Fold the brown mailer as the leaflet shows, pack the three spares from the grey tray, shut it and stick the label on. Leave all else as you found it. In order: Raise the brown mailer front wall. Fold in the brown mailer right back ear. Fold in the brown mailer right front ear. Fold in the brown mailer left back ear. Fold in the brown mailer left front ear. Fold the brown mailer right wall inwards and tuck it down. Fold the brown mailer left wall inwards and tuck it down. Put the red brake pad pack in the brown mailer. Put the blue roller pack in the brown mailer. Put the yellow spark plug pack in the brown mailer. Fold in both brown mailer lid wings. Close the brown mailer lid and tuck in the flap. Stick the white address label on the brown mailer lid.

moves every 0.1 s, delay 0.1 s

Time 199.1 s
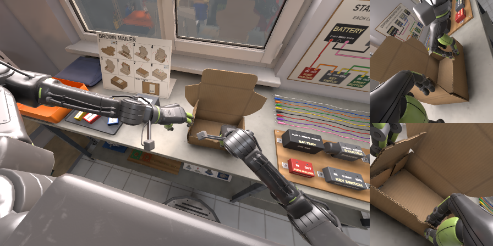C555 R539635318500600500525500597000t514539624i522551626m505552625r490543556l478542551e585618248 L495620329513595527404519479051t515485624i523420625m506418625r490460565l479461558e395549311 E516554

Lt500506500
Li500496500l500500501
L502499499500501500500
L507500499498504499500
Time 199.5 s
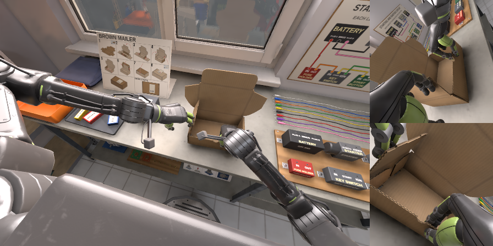C555 R539635318500600500525500597000t514539624i522551626m505552625r490543556l478542551e585618248 L496620329514596526404519479056t515488624i524418625m506417625r490460566l478461559e396548311 E516554

L511501500495508499500t500498500i500501500m500501500
L514503501492512498500t500493500i500503500m500503500r500500499l500500499
Rt505525489i497484493m500493497 L516504502492514496500t500488499i500505500m500505500r500500497l501500497
L514505504493514494500t501483498i500507500m500508499
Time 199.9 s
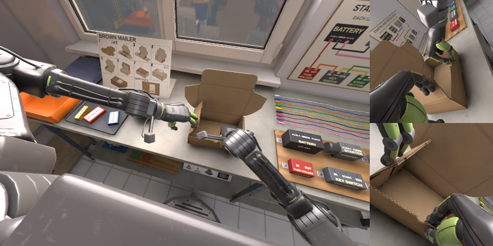C555 R539635318500600500525500597000t514539624i522551626m505552625r490543556l478542551e585618248 L500621329518597517403520489053t515486624i523420625m506418625r490460566l479461559e401543315 E516554

L511506505493514494500t500503500i501498500m500501500r500500501l500500501e538473516
Ri495488495m500493496 L508505505495513495500i501494501l500500502e525491511
L506506503496513496500i501491501e513505508
L505506502496512495500i501491501l500500501e511511508
